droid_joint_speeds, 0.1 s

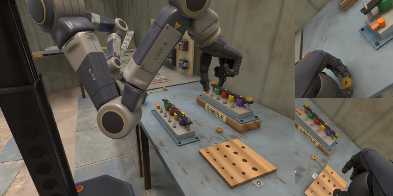R joints 49 36 -17 111 37 -110 -19, 442 -353 251, 0 0 -100, 99 17 0, 23, tips 15 21 124, 15 73 125, 7 44 74, -10 40 66, -21 39 59. L joints 31 72 -142 115 7 -72 122, 348 107 21, 0 0 -100, -100 4 0, 17, tips 15 -29 125, 24 -61 126, 6 -60 125, -10 -40 61, -21 -40 55. Torso joints 635. Base. Camera 130 -728 425, 28 87 -41, 94 -33 -5

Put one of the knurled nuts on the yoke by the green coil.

[0.00, 0.01, 0.00, 0.00, 0.01, -0.01, 0.00, 0.77, 0.000, 0.000, 0.000, 0.000, 0.000, 0.000, 0.000, 0.000, 0.000, 0.000, 0.000, 0.000, 0.000, 0.000, 0.000, -0.15, 0.27, 0.60, 0.37, 0.73, -0.53, -0.03, 0.98, -0.002, 0.025, 0.006, 0.000, 0.000, 0.000, 0.001, -0.010, 0.005, 0.000, 0.000, 0.000, -0.002, -0.002, -0.015, -0.003, 0.000, 0.000, 0.00]
